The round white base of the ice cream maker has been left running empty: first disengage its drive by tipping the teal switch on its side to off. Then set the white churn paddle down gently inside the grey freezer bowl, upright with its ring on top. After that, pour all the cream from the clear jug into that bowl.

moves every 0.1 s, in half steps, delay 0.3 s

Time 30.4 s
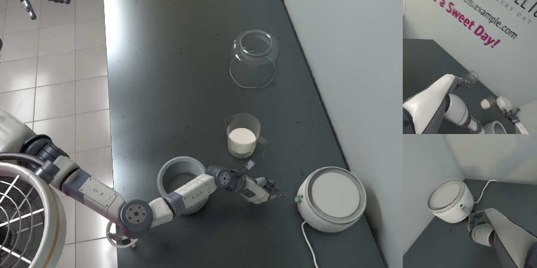C563 R549765338557557559549534420000t533578594i528607624m506540564r490537559l478537555e453715295 L388670436571538441441486421096t515512623i521394624m504394625r487393622l472396602e307710448

hold
hold
hold
hold
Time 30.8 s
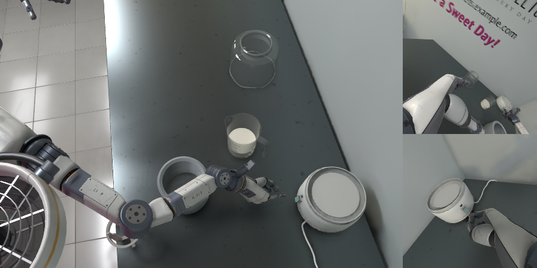C563 R549765338557557559549534420000t533578594i528607624m506540564r490537559l478537555e453715295 L388670436571538441441486421096t515512623i521394624m504394625r487393622l472396602e307710448

hold
hold
hold
hold
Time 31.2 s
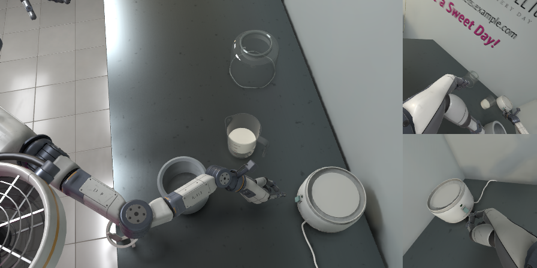C563 R549765338557557559549534420000t533578594i528607624m506540564r490537559l478537555e453715295 L388670436571538441441486421096t515512623i521394624m504394625r487393622l472396602e307710448

hold
hold
hold
hold
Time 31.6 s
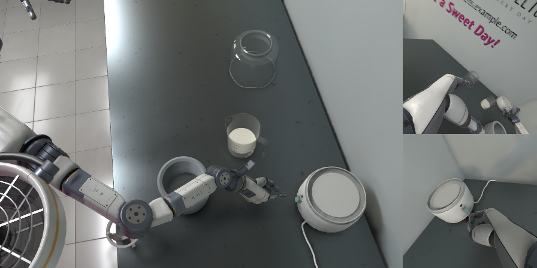C563 R549765338557557559549534420000t533578594i528607624m506540564r490537559l478537555e453715295 L388670436571538441441486421096t515512623i521394624m504394625r487393622l472396602e307710448

hold
hold
R512512497
R523526495
